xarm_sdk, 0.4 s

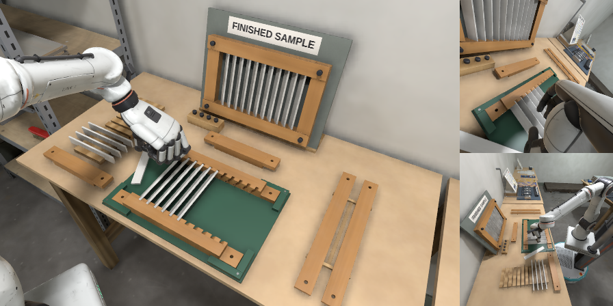R 474 304 88, -12 8 -99, 68 -72 -15, 24, tips 24 34 155, 24 96 156, 9 62 106, -14 57 94, -30 55 85. Base. Camera 283 -320 736, 40 58 -71, 82 -57 0
arm.set_servo_cartesian([473.5, 304.5, 87.8, -171.6, 1.8, 43.9])
arm.set_gripper_position(152)
arm.move_thumb(23.6, 33.6, 154.6)
arm.move_index(23.8, 96.4, 156.3)
arm.move_middle(8.8, 62.2, 105.7)
arm.move_ring(-14.0, 57.1, 94.0)
arm.move_little(-30.2, 55.4, 84.6)
base.move(0.0, 0.0, 0.0)

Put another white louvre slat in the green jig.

arm.set_servo_cartesian([454.2, 359.8, 78.1, -179.4, 1.9, 48.8])
arm.set_gripper_position(130)
arm.move_thumb(23.4, 36.6, 154.5)
arm.move_index(23.6, 96.4, 156.0)
arm.move_middle(8.8, 62.3, 105.7)
arm.move_ring(-14.0, 57.1, 93.5)
arm.move_little(-29.9, 55.4, 83.8)
base.move(0.0, 0.1, 0.0)
